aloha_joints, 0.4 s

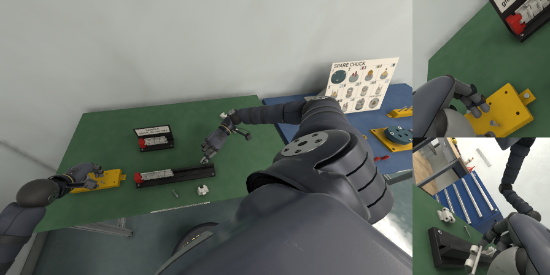R joints 31 67 -66 87 149 -71 -140, 362 -253 53, 12 61 -78, -43 74 52, 25, tips 15 20 124, 15 75 126, 6 45 65, -10 41 58, -22 41 53. L joints 39 42 -55 103 38 -58 22, 549 152 66, 4 3 -100, -87 49 -2, 26, tips 15 -26 125, 24 -67 125, 6 -67 125, -10 -41 66, -21 -39 59. Torso joints 767. Base. Head -39 54. Camera 107 -46 650, 46 -37 -81, -63 -78 0
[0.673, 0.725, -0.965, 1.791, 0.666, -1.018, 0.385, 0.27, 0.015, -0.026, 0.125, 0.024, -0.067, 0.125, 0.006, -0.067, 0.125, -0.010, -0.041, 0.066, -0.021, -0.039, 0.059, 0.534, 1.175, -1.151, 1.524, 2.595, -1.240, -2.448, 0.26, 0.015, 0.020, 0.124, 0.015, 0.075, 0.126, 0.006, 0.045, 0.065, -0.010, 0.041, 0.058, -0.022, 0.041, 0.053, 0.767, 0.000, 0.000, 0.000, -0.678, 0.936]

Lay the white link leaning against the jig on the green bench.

[0.673, 0.724, -0.965, 1.789, 0.668, -1.017, 0.384, 0.27, 0.015, -0.026, 0.124, 0.024, -0.067, 0.125, 0.006, -0.067, 0.125, -0.010, -0.041, 0.066, -0.021, -0.039, 0.059, 0.639, 1.184, -1.175, 1.574, 2.477, -1.242, -2.202, 0.10, 0.015, 0.027, 0.123, 0.016, 0.067, 0.125, 0.006, 0.045, 0.065, -0.010, 0.041, 0.059, -0.021, 0.040, 0.054, 0.767, 0.000, 0.000, 0.000, -0.675, 0.936]
